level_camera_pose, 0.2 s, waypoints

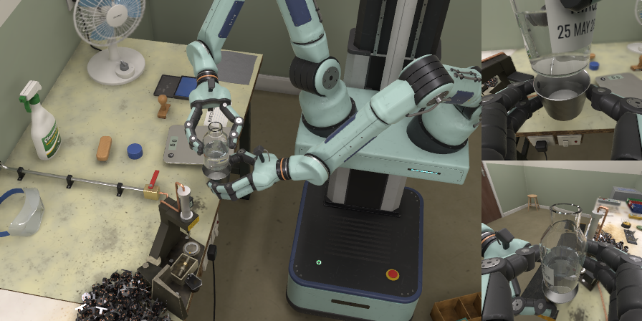R -75 1208 1182, 14 34 -93, -99 0 -14, 61, tips 0 -41 176, 15 42 177, -15 43 177. L -69 1325 1174, -92 34 19, 20 0 98, 65, tips 0 46 176, 15 -44 178, -15 -40 178. Camera 1476, -1 73 68, 100 1 0
R481802545514534407401500486061t500500500i500500500m500500500 L483831543408534519520500598065t500500500i500500500m500500500

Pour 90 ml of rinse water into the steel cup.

R481802545514534407401500486046t500536488i500469492m500470493 L483831543408534519520500598051t500463489i500531493m500530492
